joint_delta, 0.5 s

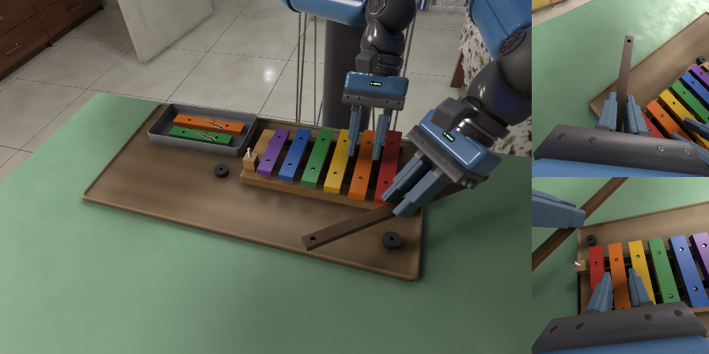R joints -44 -2 98 -32 -74 -123, 468 -2 78, 61 -11 -78, -18 -98 0, 30. L joints -7 15 82 31 -74 124, 598 38 105, 31 -55 -78, -87 -50 0, 17. Torso joints 731. Base. Camera 938 -67 515, -67 -15 -73, -14 99 -8

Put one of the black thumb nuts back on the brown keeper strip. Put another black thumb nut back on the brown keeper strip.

R608319708591568302500 L436514492557379329493 B500500500
